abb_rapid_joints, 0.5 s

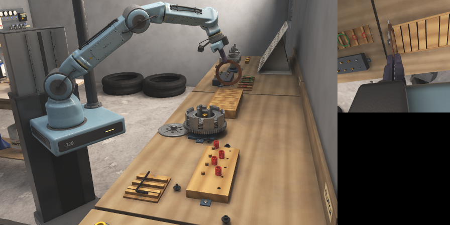R joints -62 50 12 52 -46 74 24, 382 644 177, 32 20 -92, 53 -85 0, 2. Torso joints 482. Base. Camera 1305 -438 460, -73 59 -35, 64 77 -5
MoveAbsJ [-61.8,49.8,12.3,51.6,-46.1,73.9,24.5], vmax, fine, tool0;
g_MoveTo 2.3;
Set_torso [482.1];
Set_base [0.0,0.0,0.0];

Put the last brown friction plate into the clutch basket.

MoveAbsJ [-61.9,49.7,12.2,51.1,-46.1,74.5,24.0], vmax, fine, tool0;
g_MoveTo 0.0;
